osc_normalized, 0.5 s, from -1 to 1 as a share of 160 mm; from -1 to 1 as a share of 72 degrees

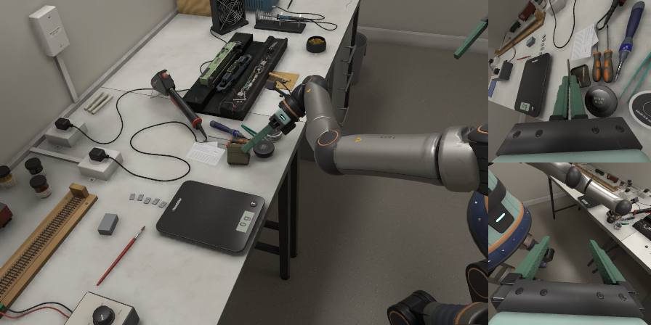R 364 -63 264, -16 84 -53, 98 18 -1, 80. L 573 421 50, 10 81 -58, 72 -47 -52, 3. Camera -225 730 796, 69 -26 -68, -41 -91 -7

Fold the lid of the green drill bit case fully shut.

[0.000, 0.000, 0.000, 0.000, 0.000, 0.000, -1.00, 0.021, -0.013, -0.014, 0.046, 0.069, 0.000, 0.67]
